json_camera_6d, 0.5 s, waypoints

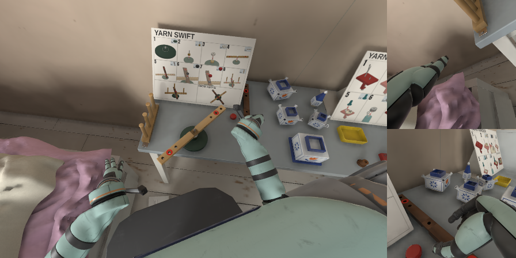R 221 -47 710, -18 -17 97, 97 -18 15, 26, tips 13 13 105, 13 66 106, 5 37 63. L -262 184 596, -16 55 82, 49 77 -42, 24, tips 47 -87 63, 23 -120 82, 4 -127 88. Base. Camera 671, 4 -49 -87
{"right": {"position": [0.221, -0.047, 0.710], "rotation": [-0.146, -0.969, -0.199, 0.972, -0.178, 0.154], "gripper": 0.026, "thumb": [0.013, 0.013, 0.105], "index": [0.013, 0.066, 0.106], "middle": [0.005, 0.037, 0.063]}, "left": {"position": [-0.262, 0.184, 0.596], "rotation": [0.859, -0.331, 0.390, 0.485, 0.769, -0.417], "gripper": 0.024, "thumb": [0.047, -0.087, 0.063], "index": [0.023, -0.120, 0.082], "middle": [0.004, -0.127, 0.088]}, "base": [0.000, 0.000, 0.000]}

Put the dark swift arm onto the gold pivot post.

{"right": {"position": [0.247, -0.046, 0.750], "rotation": [0.095, -0.980, -0.172, 0.995, 0.099, -0.015], "gripper": 0.026, "thumb": [0.013, 0.013, 0.105], "index": [0.013, 0.065, 0.106], "middle": [0.005, 0.037, 0.062]}, "left": {"position": [-0.261, 0.184, 0.595], "rotation": [0.859, -0.329, 0.392, 0.484, 0.770, -0.415], "gripper": 0.025, "thumb": [0.046, -0.087, 0.063], "index": [0.022, -0.121, 0.081], "middle": [0.004, -0.130, 0.084]}, "base": [0.000, 0.000, -0.001]}
